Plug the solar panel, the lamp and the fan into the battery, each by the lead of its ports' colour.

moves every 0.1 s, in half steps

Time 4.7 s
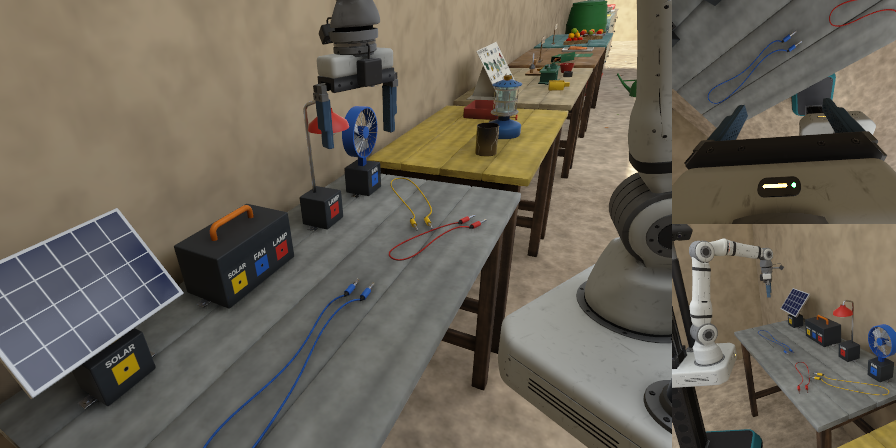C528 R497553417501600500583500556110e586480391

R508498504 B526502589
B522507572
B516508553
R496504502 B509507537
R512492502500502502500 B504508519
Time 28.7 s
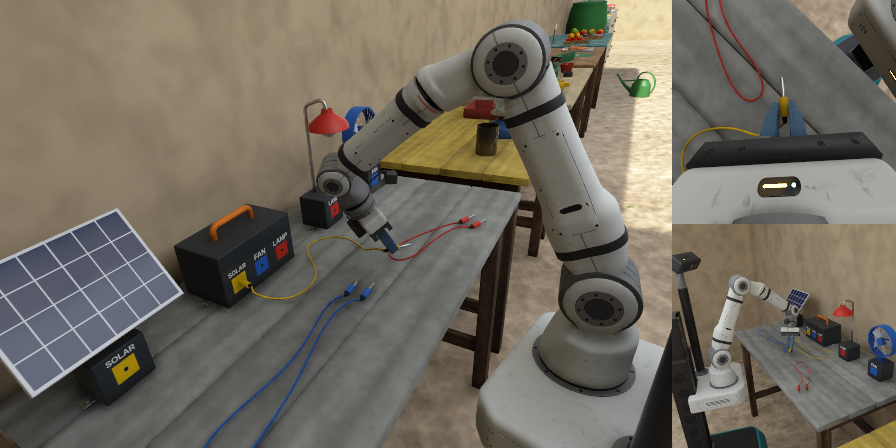C528 R515629455547586519537500407012e557526413

R426500410498438500500
R422500410498438502500
R420498410500438502500
R418500412500438500500
R414502412498438500500
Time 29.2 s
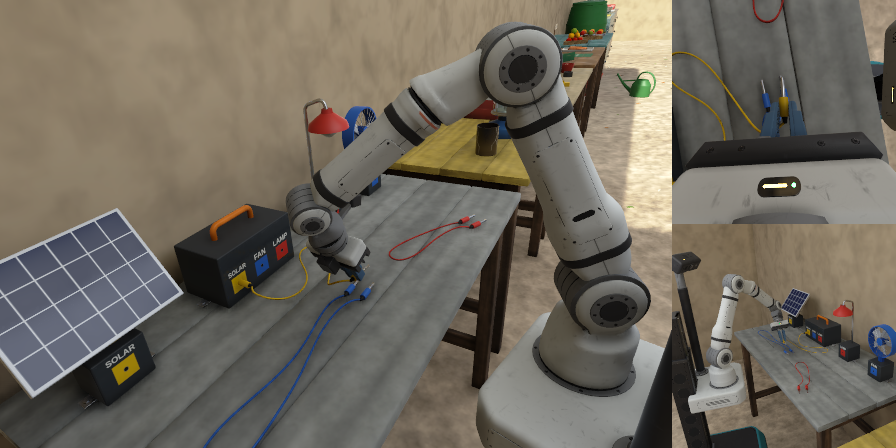C528 R493629431529586542583500444012e553525400

R412502412498438500500
R412500412500438502500
R408502412500438502500
R404504412498436500500
R402504414498436500500
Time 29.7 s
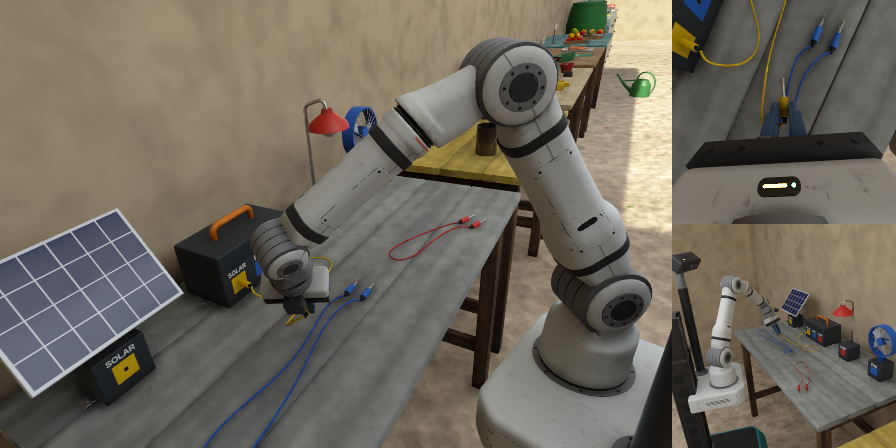C528 R468629407501587550600499500012e547529389

R400504414500438500500
R398504416500438502500
R394506418498438502500
R394506420498438500500
R392508420500438500500
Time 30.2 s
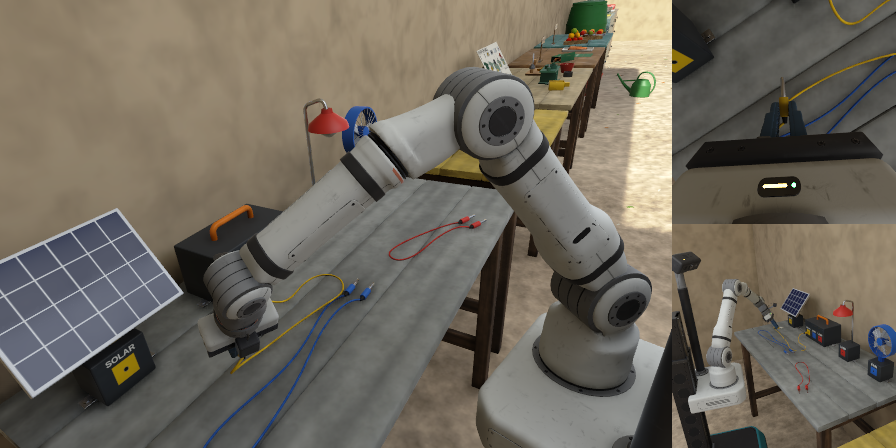C528 R440631384473587542583499555012e537536380

R392508424500440502500
R392508432498442502500
R398512452498452502500
R410516482500468502500
R430514506500484502500
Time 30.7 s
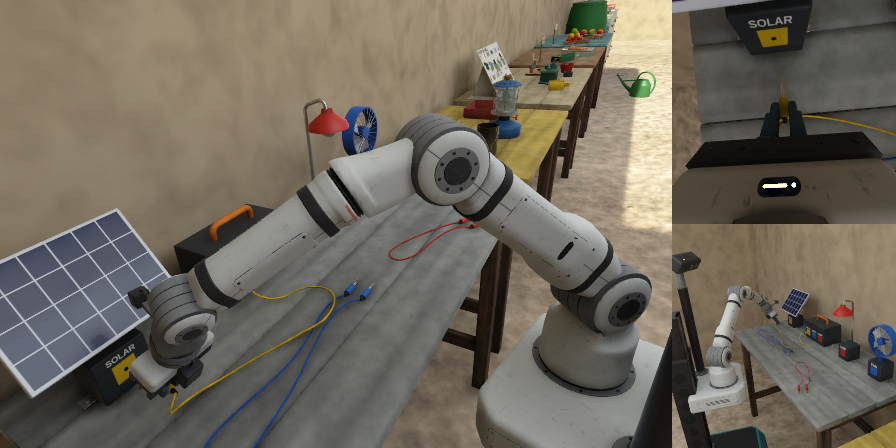C528 R414634371458587527553499585012e524548376

R452510518
R472506518
hold
hold
hold
hold
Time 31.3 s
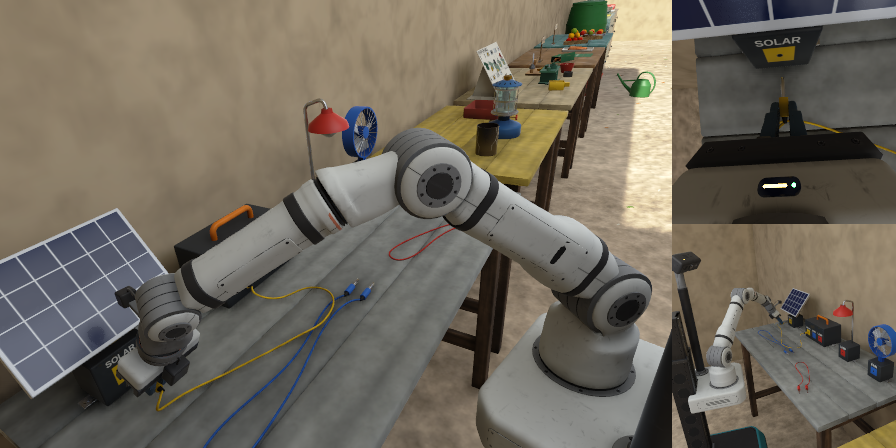C528 R409635373457586527553500585012e520553377

hold
R494500504
R488498506498498500500
R484498510498498498500
R482496512
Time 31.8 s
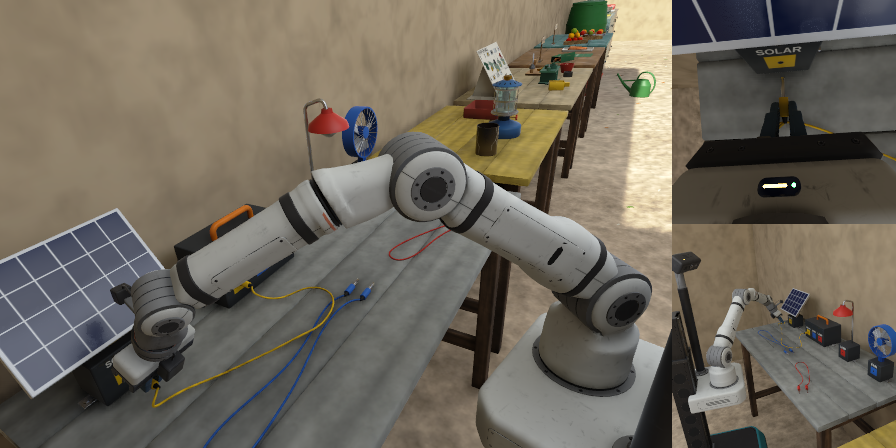C528 R407635375458587525552500585012e518554378

R478498512
R478498512
R480500512
R480500512
R478498514500500500500
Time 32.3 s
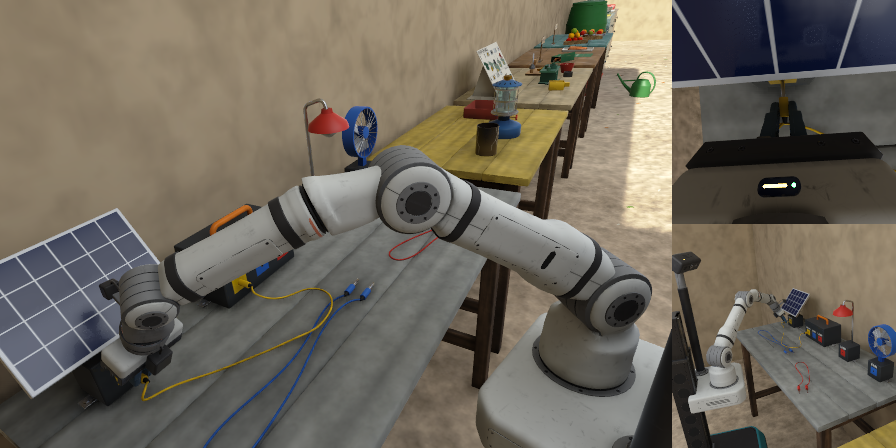C528 R401635378458587525552500585013e514559379

R478498514
R480500514
R476500516
R474500516
R468498520
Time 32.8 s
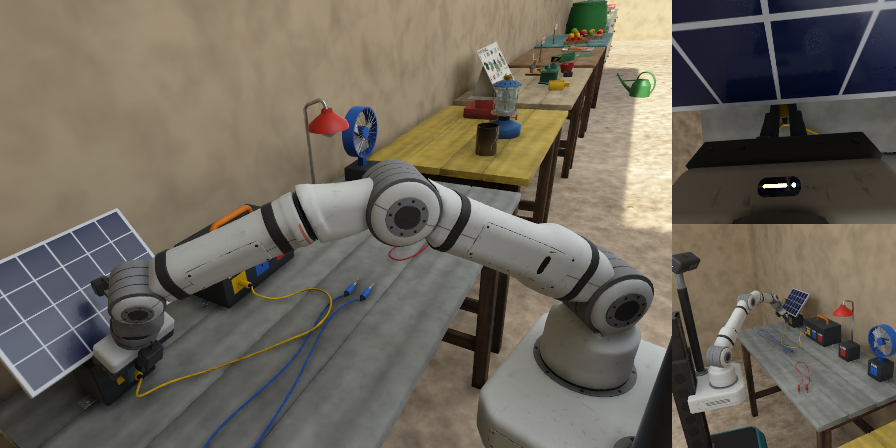C528 R397635380460588525552500585013e511564381

R466498522
R474498518
R478498514
R482498512
R492498506
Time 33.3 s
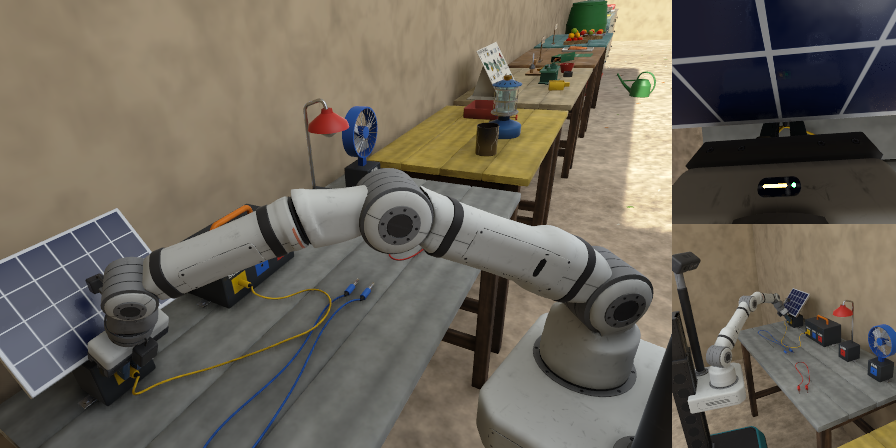C528 R395635382460588524552500585013e509567381

R500498500
R504498498
R508498496
hold
hold
hold
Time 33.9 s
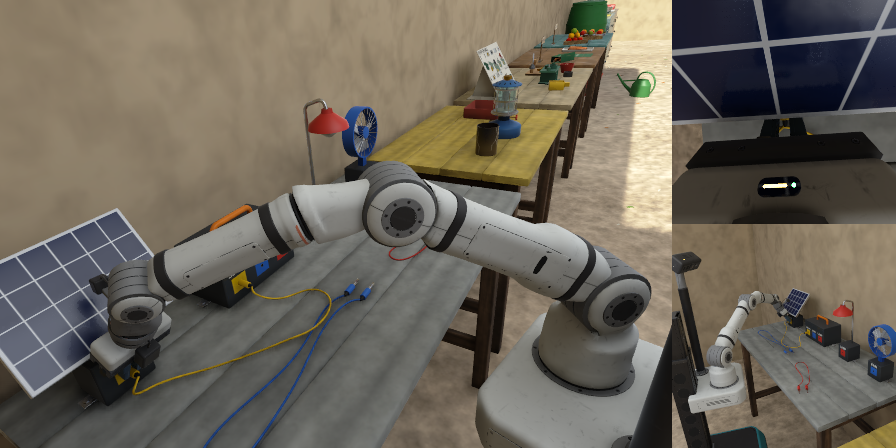C528 R395635382457587525552501586012e510564381

R502498498
R498498502
R492498504
R488498508
hold
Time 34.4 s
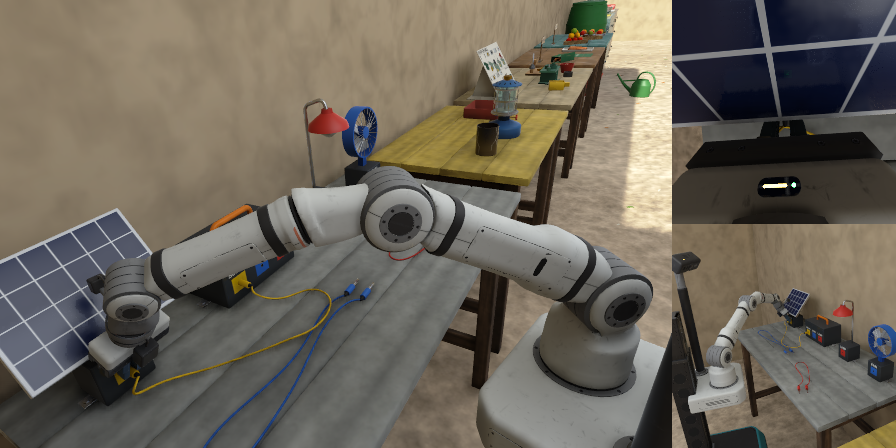C528 R395635382460588525552500585012e509567381

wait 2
R492498506
R496498502
R498498500
R502498500
hold
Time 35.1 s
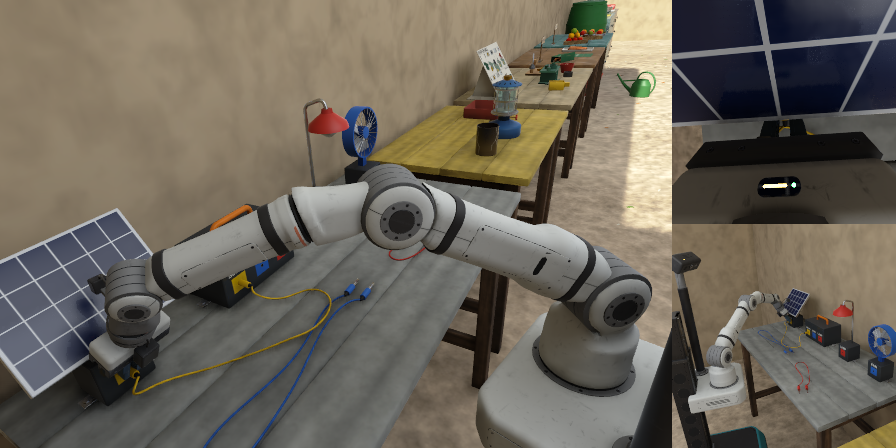C528 R395635382458587525552500585012e510565381

hold
hold
R502498500500500500518
hold
hold
hold
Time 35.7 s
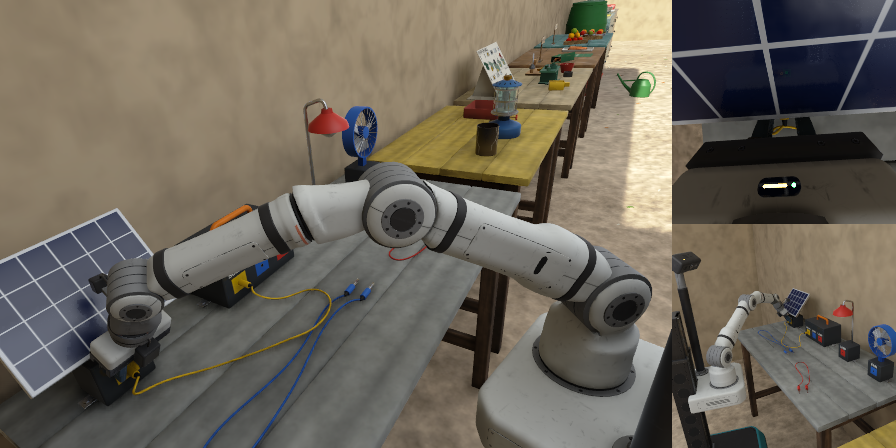C528 R395634382458587525552500585031e510565381

hold
hold
R506488496
R518468490
R544452490500506500500
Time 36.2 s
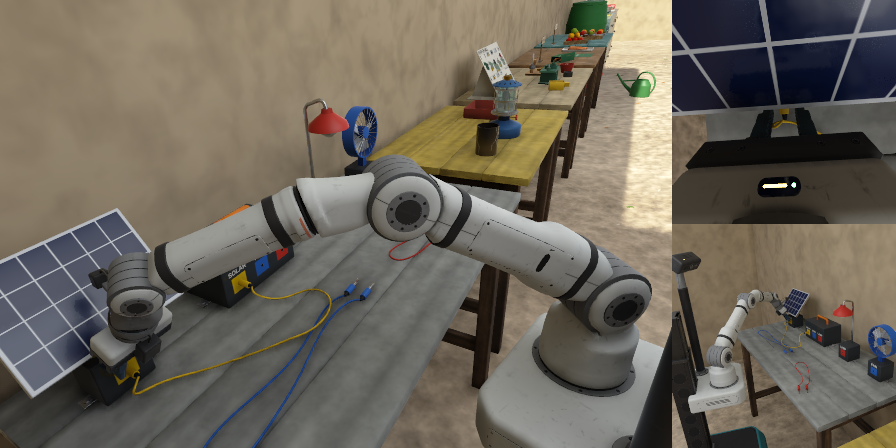C528 R398630380458587525552500585030e512562381

R576450498500512500500
R602460512500518500500
R618480521500524500500
R624496529500528498500
R624500531500530498500
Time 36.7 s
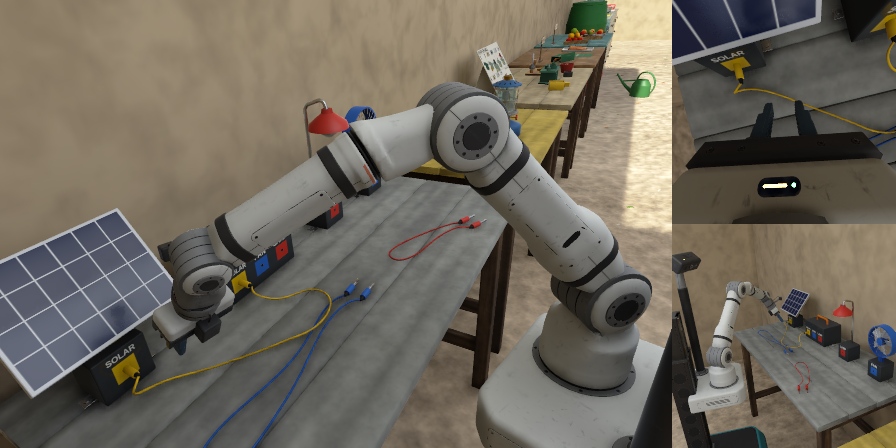C528 R427624385464587533569501573030e531540382

R624500533500530498500
R624500535500530498500
R624500539500530498500
R622500543500532498500
R618502549500532498500
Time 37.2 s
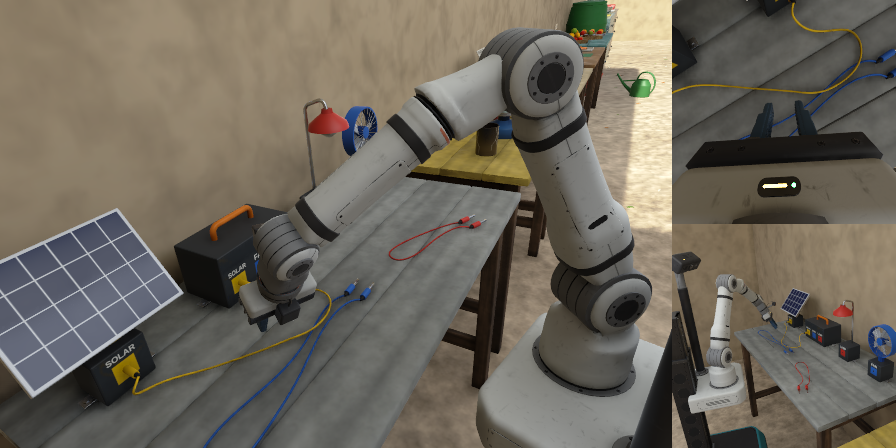C528 R461624395475587542586501551030e552526386

R616502555500532498500
R614500559500532500500
R612498564500534500500
R610500570500534498500
R606500576500534498500
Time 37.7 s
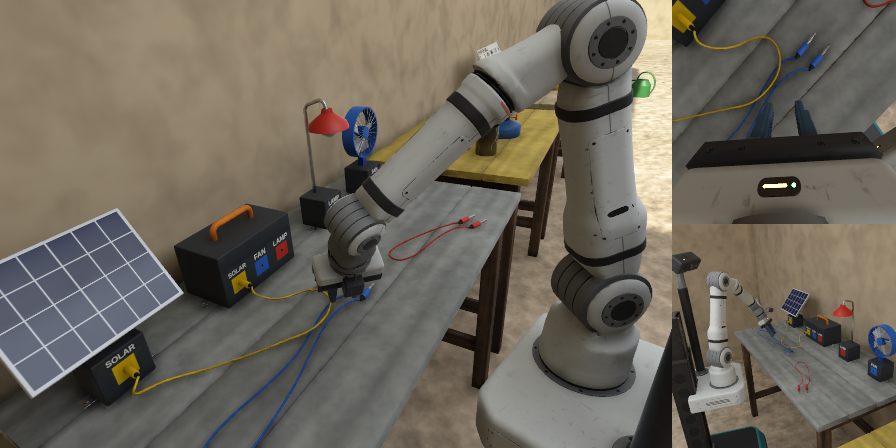C528 R491624413488587547597501523030e572519391

R602500578502534498500
R600500580502534498500
R598500584500534498500
R596498588500536500500
R592498590502536500500
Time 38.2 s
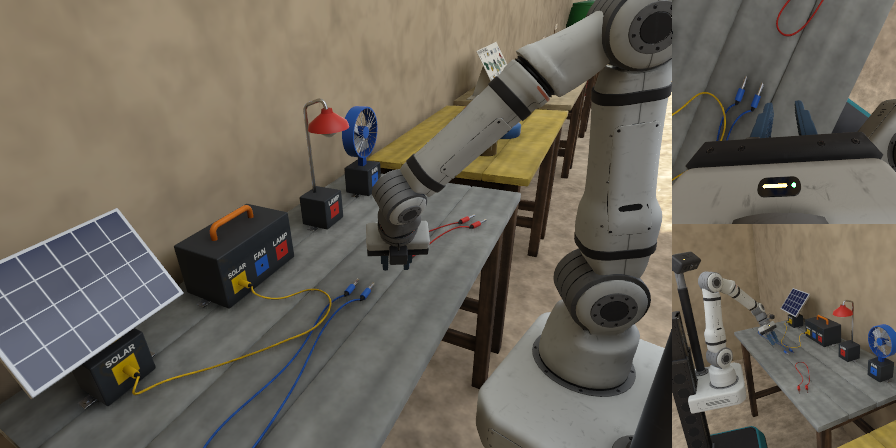C528 R518624435503587549600501491030e588516395

R588500592502534498500
R584500596500534498500
R582500598500536498500
R578500600502538498500
R574502604502536498500
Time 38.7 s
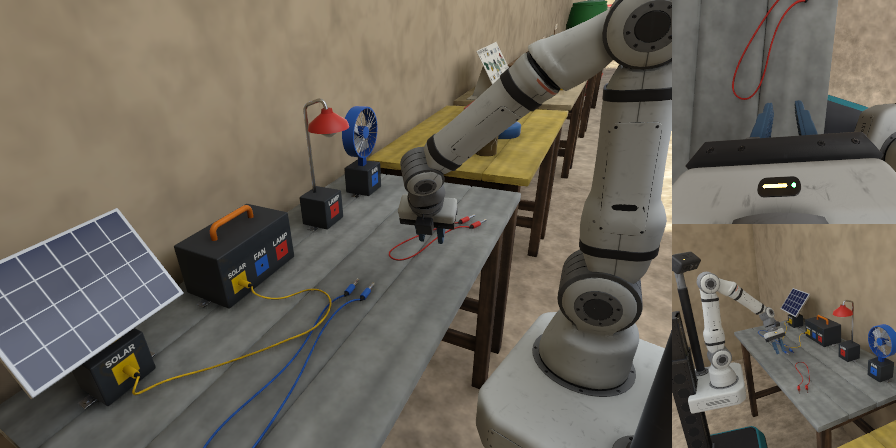C528 R541624460520587545591500459030e592516395

R566502608502536500500
R562502612502536500500
R555502614502536498500
R551502618502536498500
R547504618502536498500
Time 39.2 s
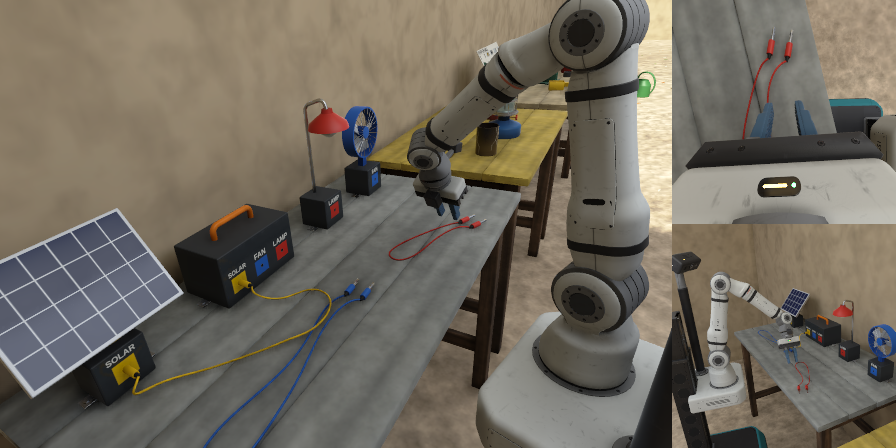C528 R556625490534587536573500432030e584518408

R545506614500534500500
R542512602500530500500
R538520584502524498500
R530526558502514498500
R522526534502506500500
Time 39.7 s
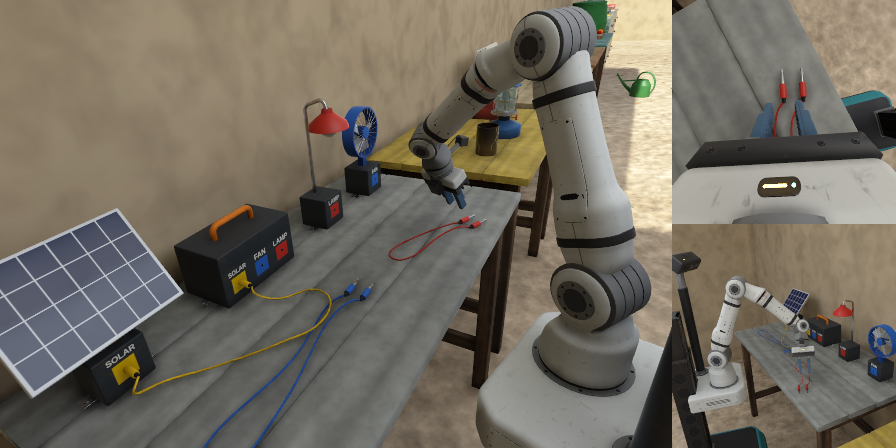C528 R566630511541587528557500418030e577524427

R514520516
hold
hold
R500500500
hold
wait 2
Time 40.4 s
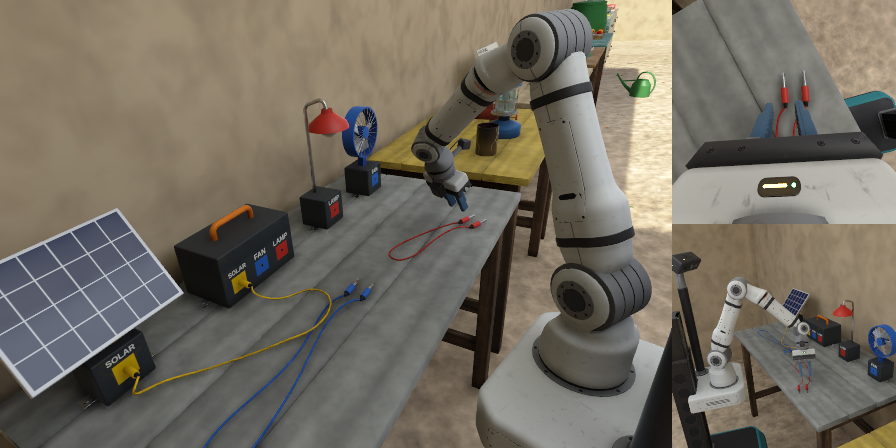C528 R568632512541587528556500417030e577525430

R506508504
R514518508
R520532512498502498500
R522540512
R516540510
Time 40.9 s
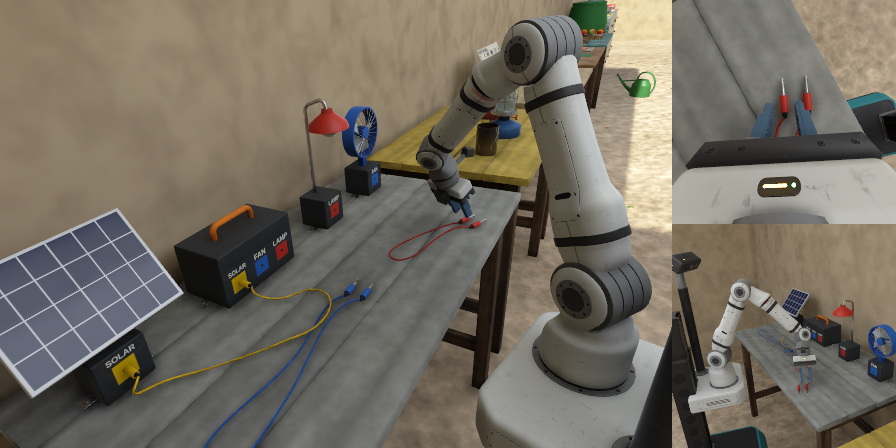C528 R572640515542587527556499417030e577527435

R510534504
R504526502
R502518502
R500508500
hold
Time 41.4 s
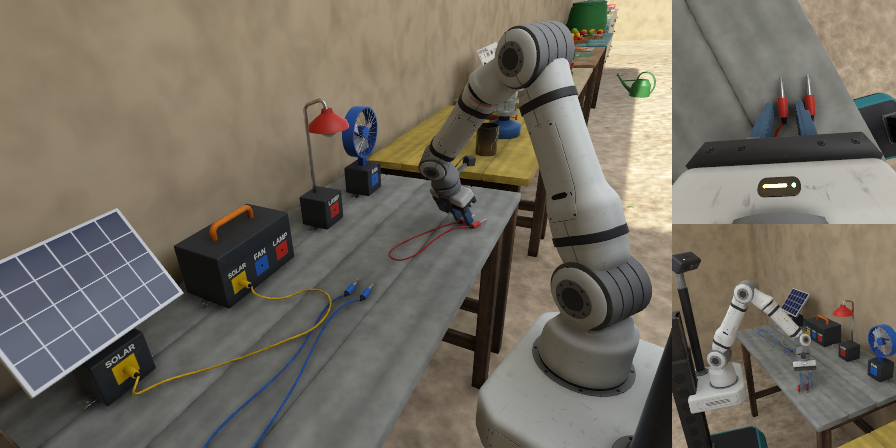C528 R573645515542587527556499417030e576529439

R500500500
hold
R500500500502500500469
hold
hold
hold
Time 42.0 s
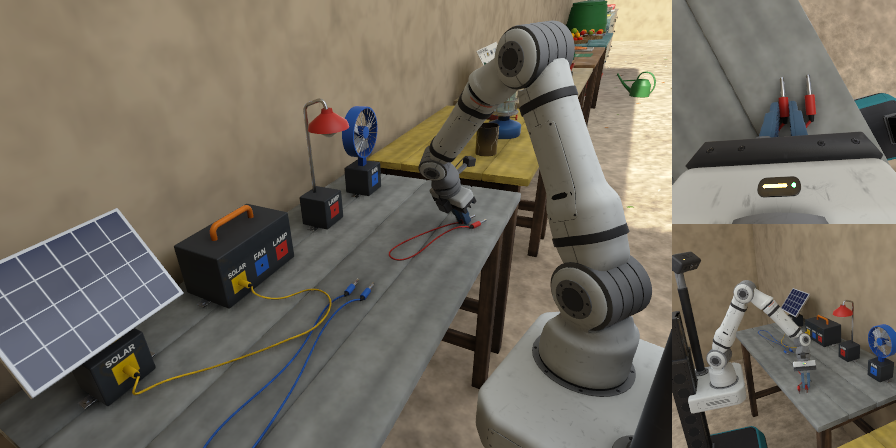C528 R573645515542586528556500417013e575529438

hold
hold
R500496500
R500476500
R496452500498496502500
R478430500494480506500
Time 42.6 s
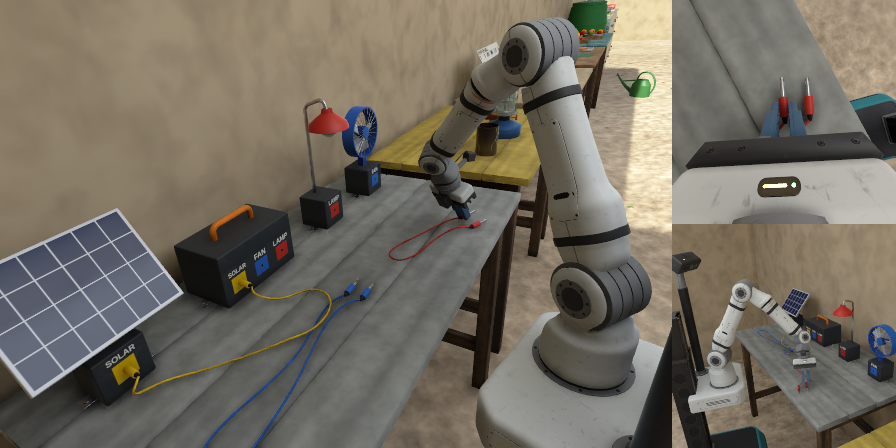C528 R572640515541587528557500418012e577527435

R458420500490464512500
R444430496486452514500
R438446496484446514500
R434462498482444512500
R434470496484442508500
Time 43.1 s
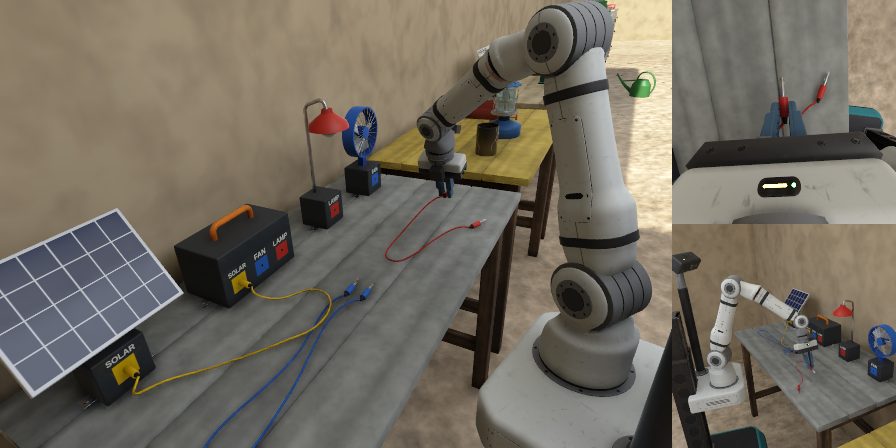C528 R557623514517594529586500450012e581522424

R434478496488440504500
R434484494492440502500
R434492496494440502500
R436496496498438502500
R436504496500438500500
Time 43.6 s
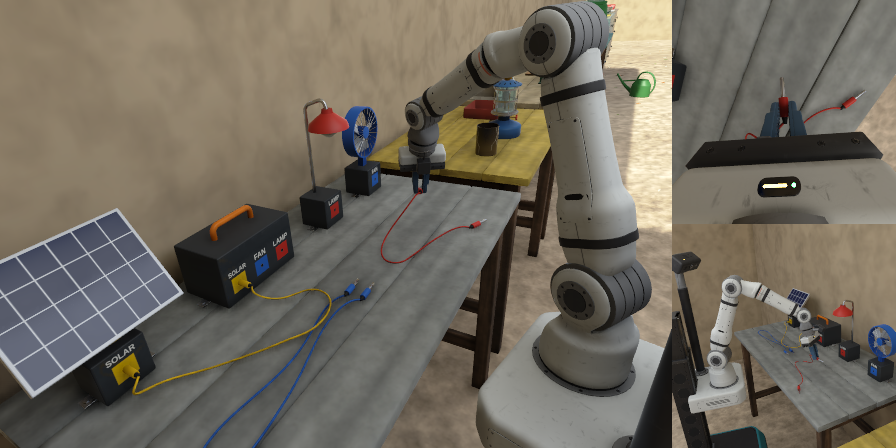C528 R539619513499596526600500504012e579522424

R434508496504440500500
R434514498508440502500
R434520496510440506500
R434526496514442508500
R434532498516442512500
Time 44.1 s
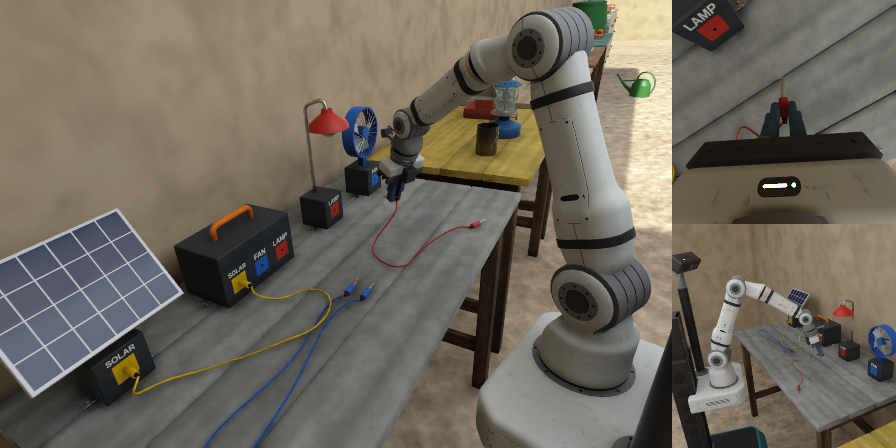C528 R521624513480594529582500557012e575524427

R432538500516444514500
R430540506514450516500
R430536514510464514500
R436528522506478510500
R450518520504488504500
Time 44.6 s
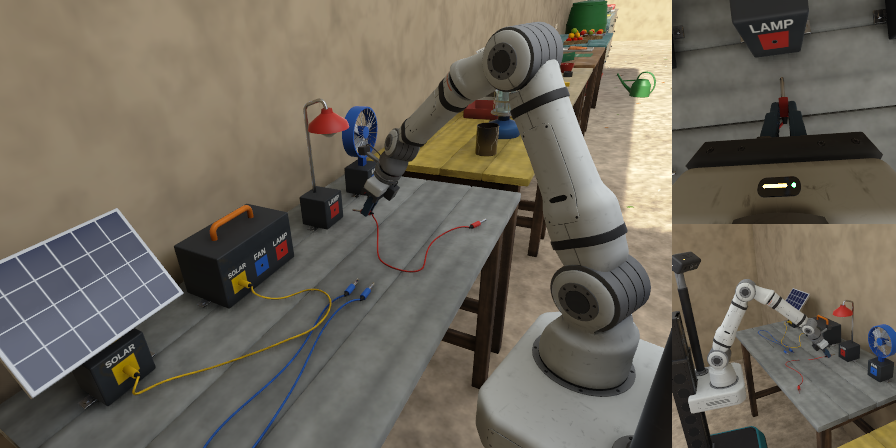C528 R502634515458587527554500584012e568529436

R466510516
R484504508
hold
hold
hold
hold
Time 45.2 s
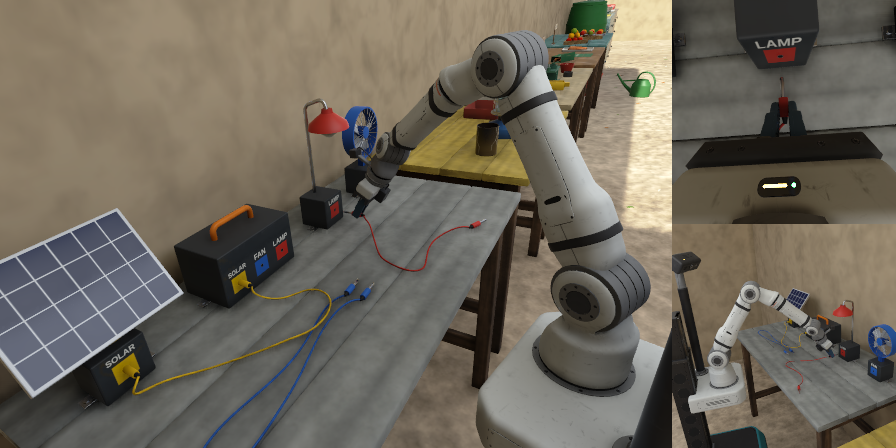C528 R498635517458587527553500585012e566532438

R496498504
R490498506498500500500
R486498510
R484498512
R480498512
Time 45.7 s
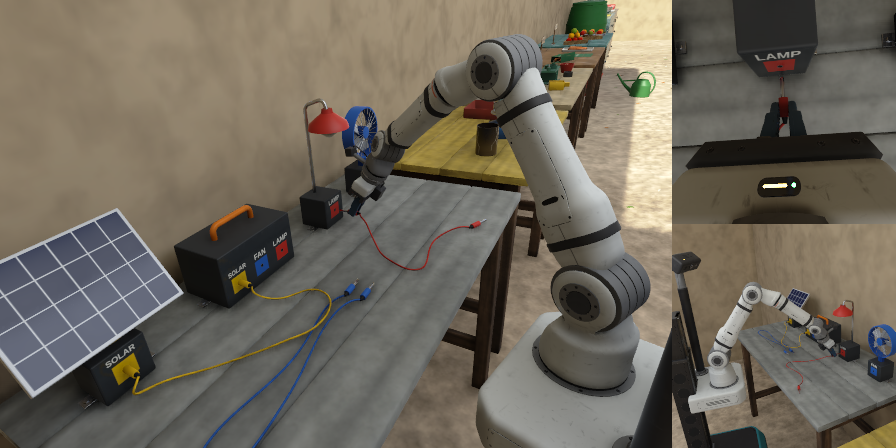C528 R495635520458587526552500585012e564533440

R480500512
R480500512
R480500512
R480498512
R480498512
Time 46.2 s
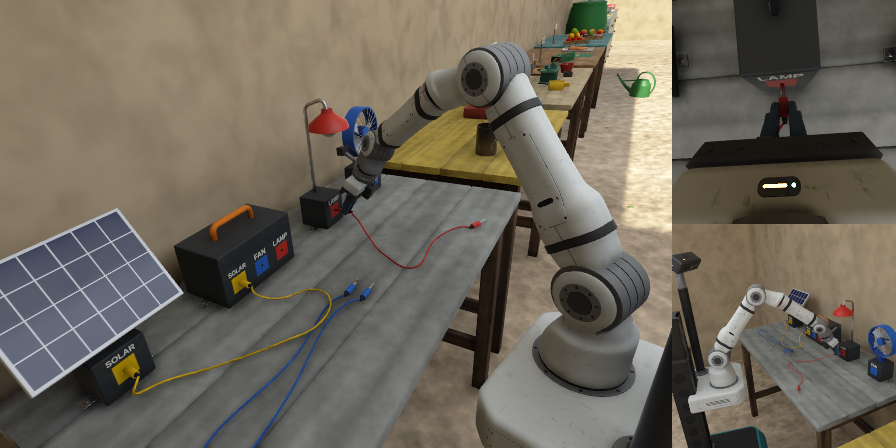C528 R489635523458587525552501585012e561536443

R480500512
R476498516502500502500
R474498516
R474496516
R470496518
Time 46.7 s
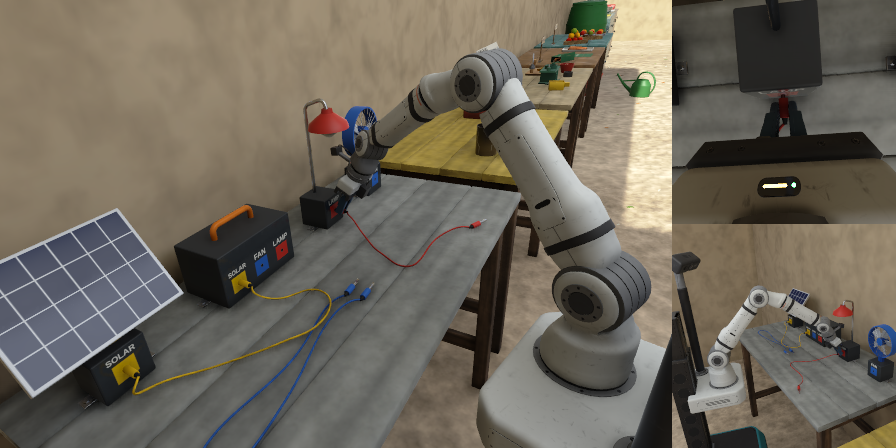C528 R485635525459588525552501585013e558539445

R474496516
hold
hold
hold
R490496506
R496496504
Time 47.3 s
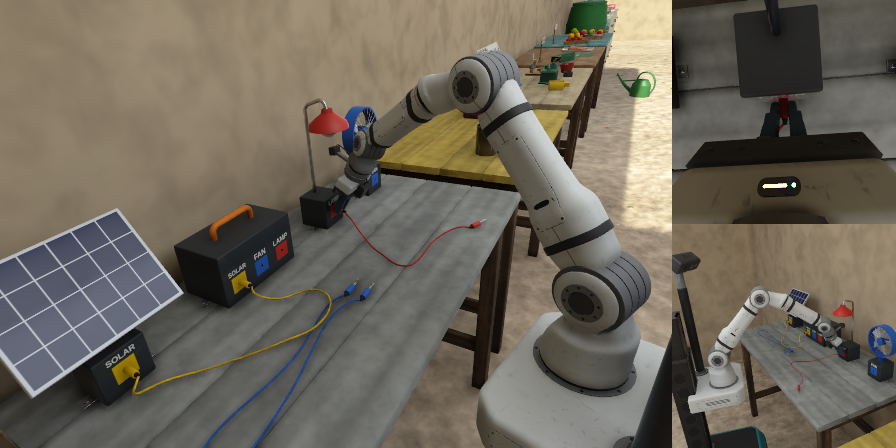C528 R485635526459588524552501585012e558539446

R500496500
R502496500
R504494498
hold
hold
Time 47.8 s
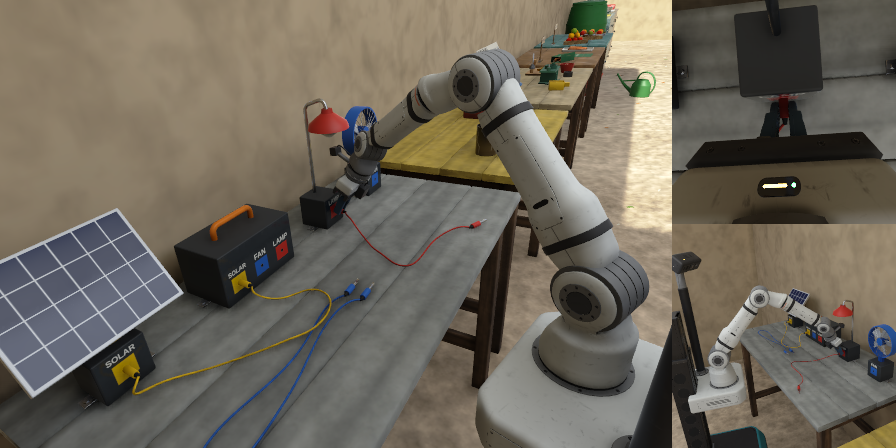C528 R485635526458587526552500585012e558539445

R502498498500500500500
hold
hold
hold
R500498500
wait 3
R500498500500500500518
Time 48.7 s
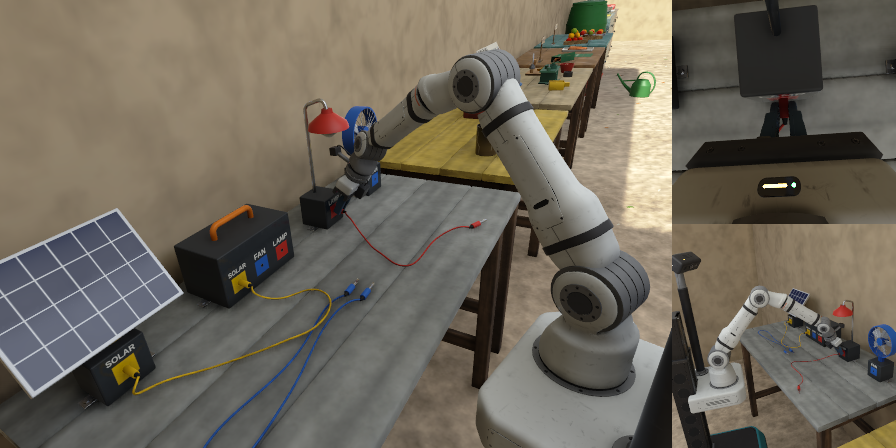C528 R485635526458587525552500585012e558539445

hold
hold
hold
R504496498
R514476492
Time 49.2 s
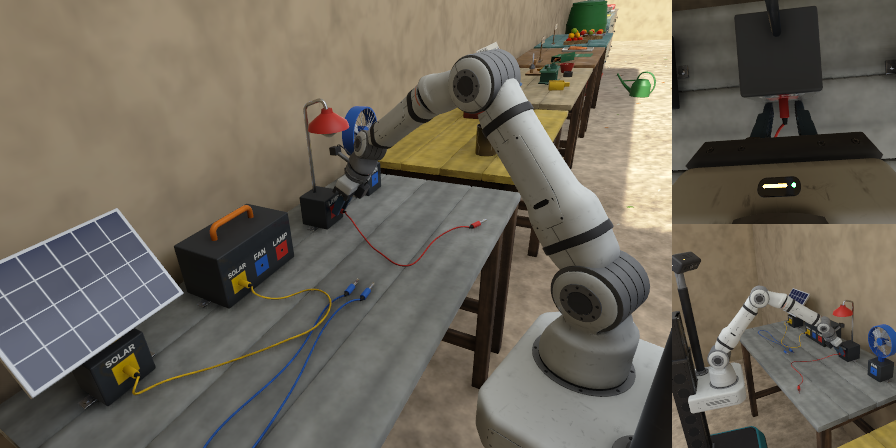C528 R485635526458587525552500585030e558539445

R530456484502504502500
R558448472502514502500
R584454464500526500500
R602470460498538500500
R612488458500546500500
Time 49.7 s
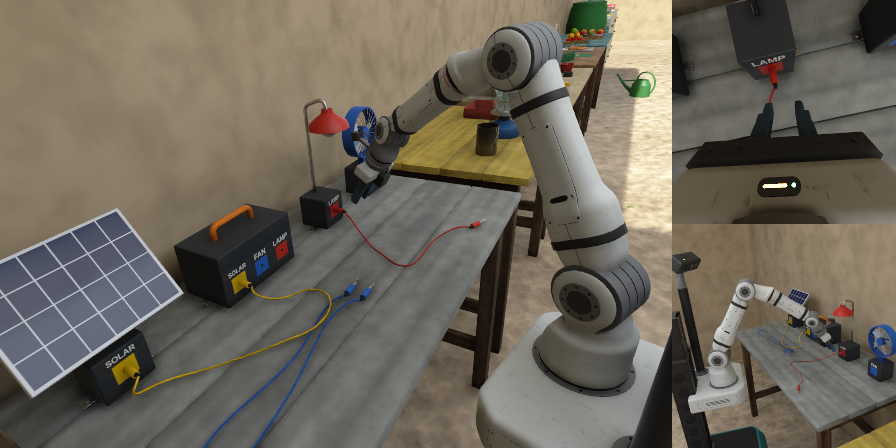C528 R503624518462587533567501574030e570527432

R616496457500550500500
R616498459498554500500
R612500462498558500500
R608500466500560500500
R604500470500562498500
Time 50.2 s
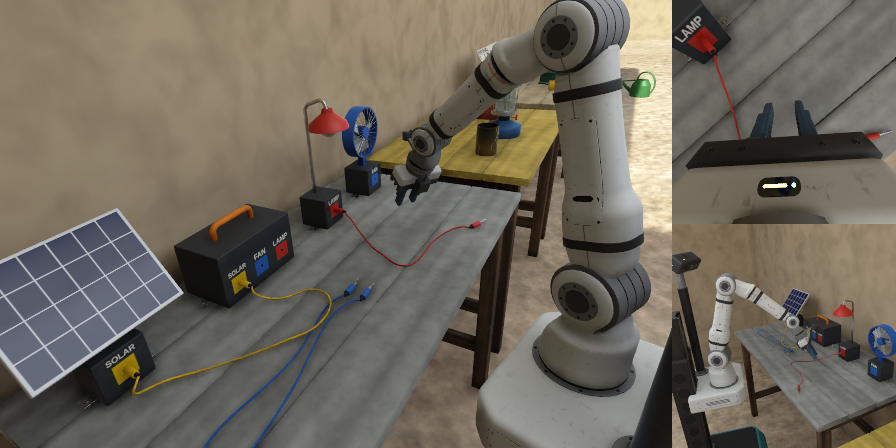C528 R533623507483586547595501532030e583519414

R596500476498562498500
R588502480498562500500
R582502482500562500500
R574502486500562498500
R566502490500560498500
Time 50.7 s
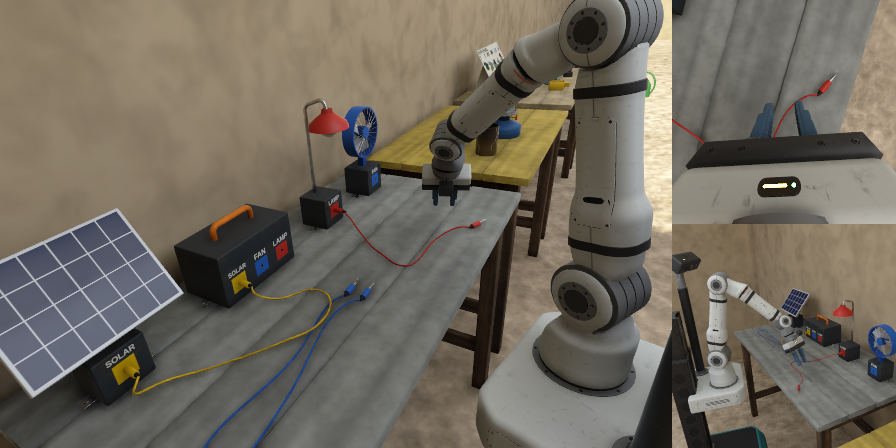C528 R557624501512587549597501475030e587517408

R556504496500560498500
R546506498500562500500
R534508504500560500500
R528510510500554500500
R526520512498546498500
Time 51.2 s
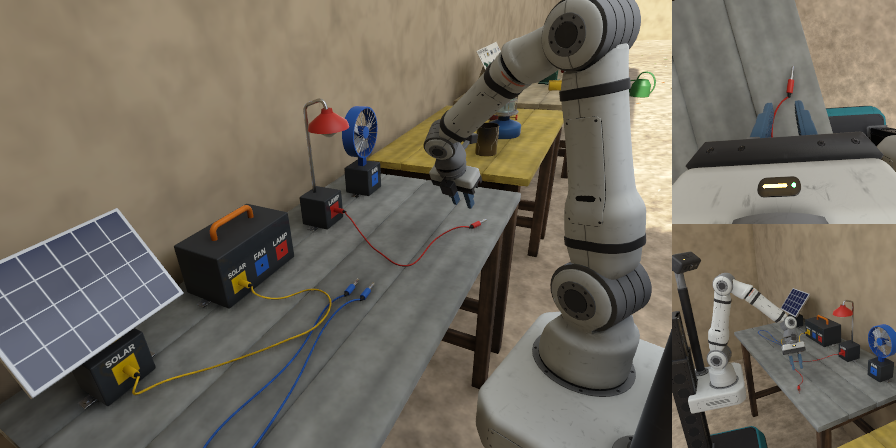C528 R568625501536587535569501428030e584519415

R526528512498536500500
R522528512500520500500
R516524508
R506514504
hold
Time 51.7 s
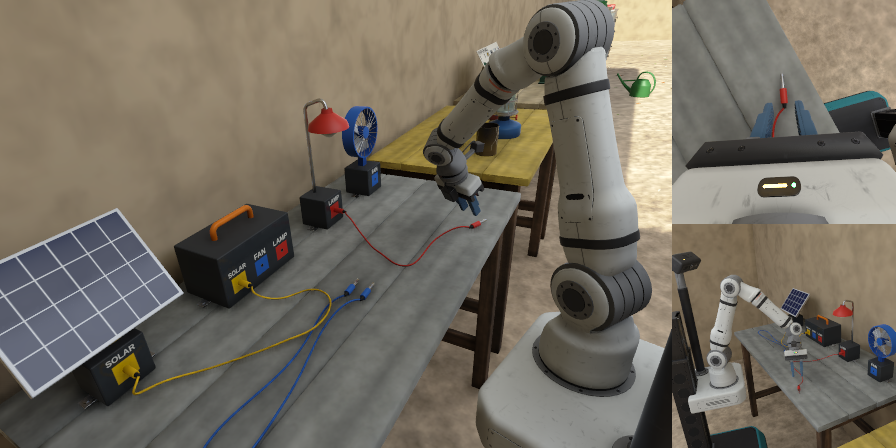C528 R573632504541587528555500417030e581522423

hold
hold
hold
R506508504
R514520508
R520532512
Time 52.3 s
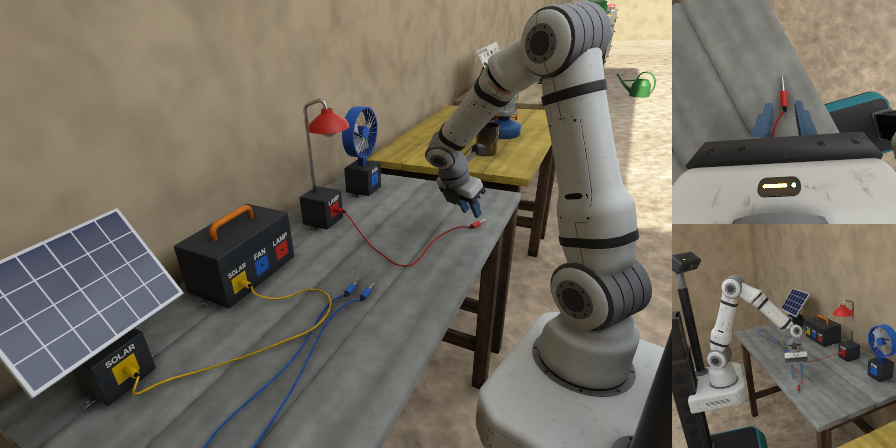C528 R575635505541587528556500417030e581522425

R520540512
R514540510
R508536506
R504526502
R502518500
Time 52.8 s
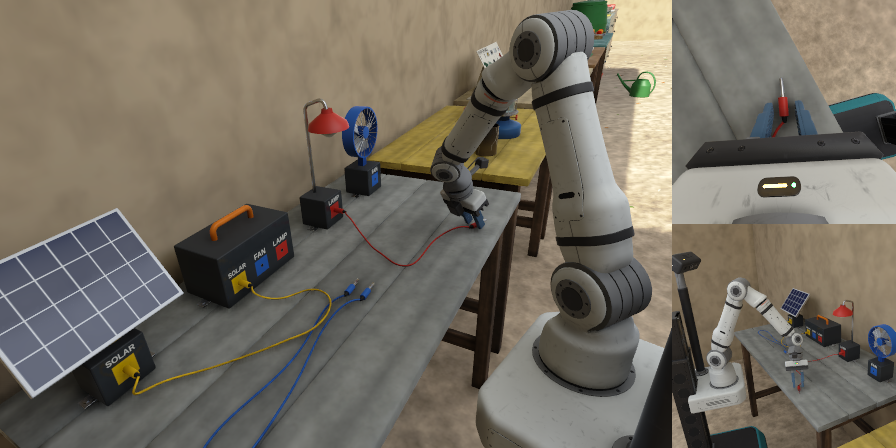C528 R578644507541587528556500417030e579525432

R502510500
hold
hold
hold
R500498500500500500470
hold
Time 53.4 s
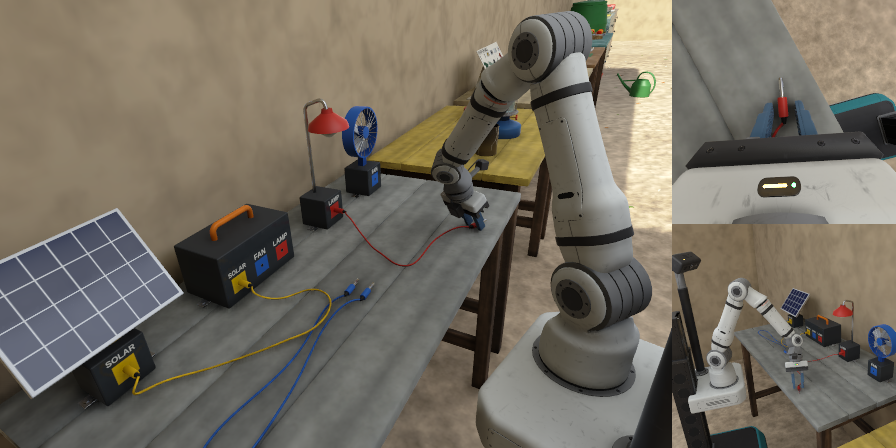C528 R578645507541587528556500417028e579525433

hold
hold
hold
hold
R500488500
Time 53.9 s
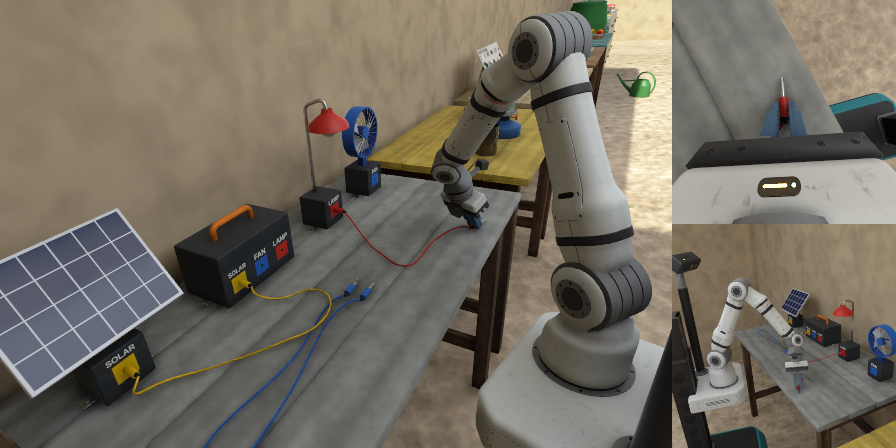C528 R578645507541587528556500417012e579525433

R498466500
R482446492500488500500
R452436480500472500500
R424444466500458500500
R406466458500448500500
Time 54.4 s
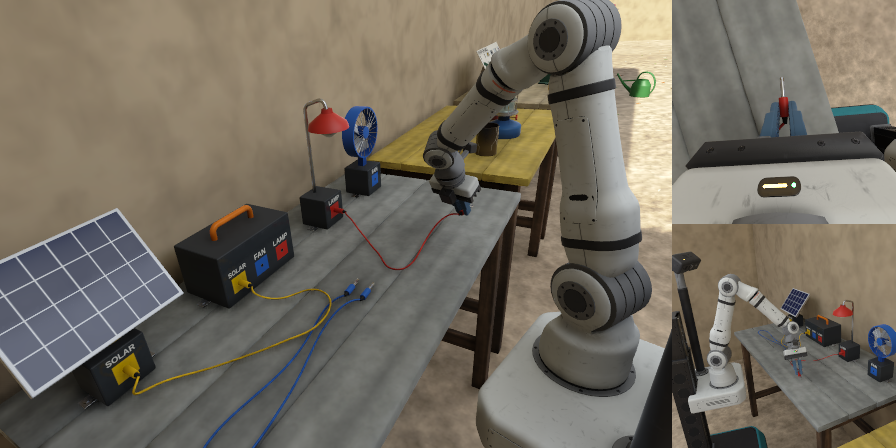C528 R566631502534586537574500432012e581521420

R396484456498442500500
R392492454498438500500
R392496452500438500500
R392496452500440502500
R392498452498440502500
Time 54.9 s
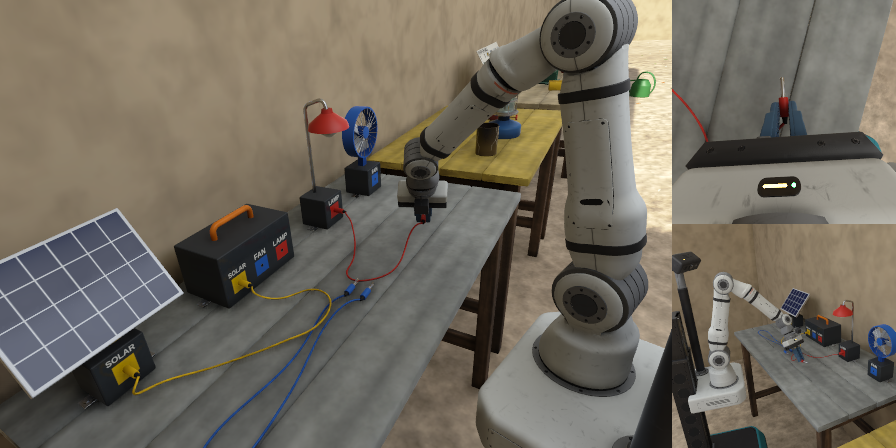C528 R537629490509586549598500482012e581518410

R392500450498440502500
R390502448500438500500
R390504448500438500500
R390504448498440502500
R392506448498440502500
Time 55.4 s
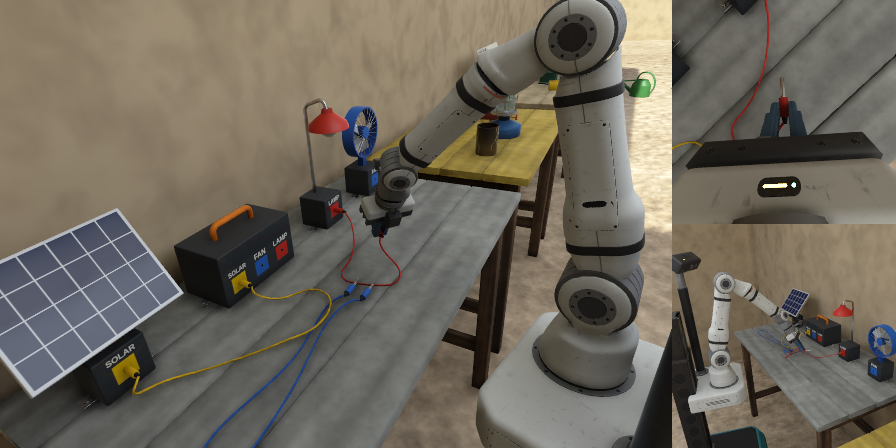C528 R508629476482587546593500538012e577519407

R392508446500438502500
R392512446500438500500
R392514450500442500500
R392518458500446502500
R400518474500456502500
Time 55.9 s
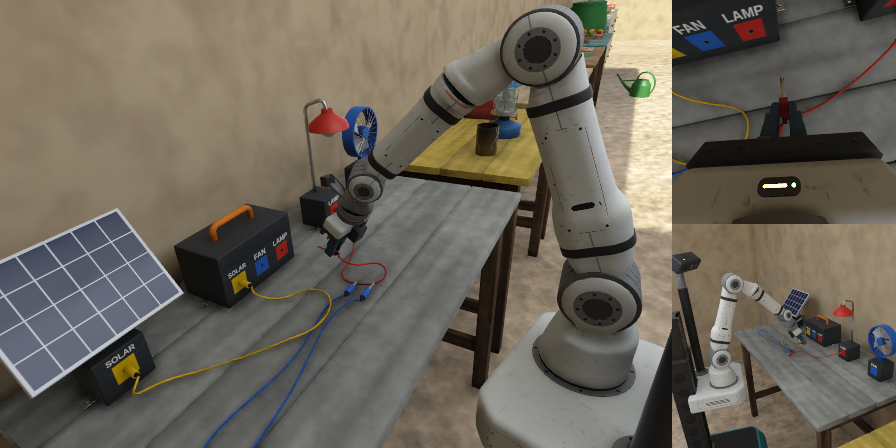C528 R479632463461587531561499580012e566522410

R416518496500472500500
R438516510500486500500
R458512516
R478506512
R492504506
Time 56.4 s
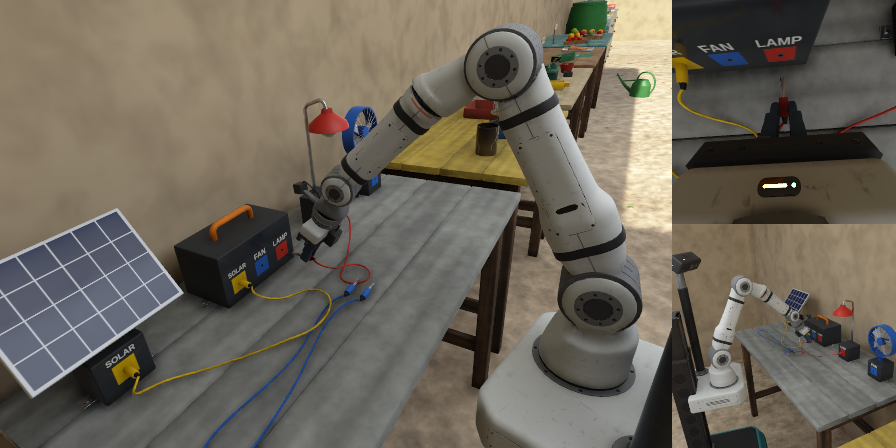C528 R466635465458587527553500585012e556527415

hold
hold
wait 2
R494498504498500500500
R488498506
R484500510
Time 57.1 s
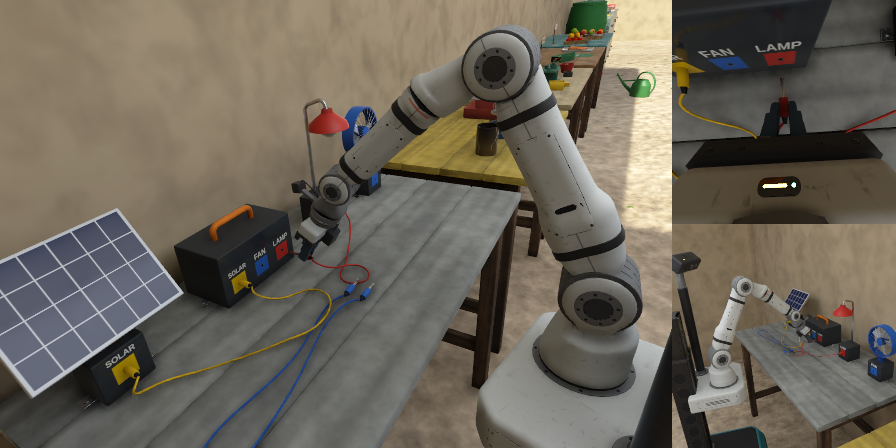C528 R465635466458587526553500585012e554528416

R482498512
R480498514
R480500512500498500500
R480500512
R480500514
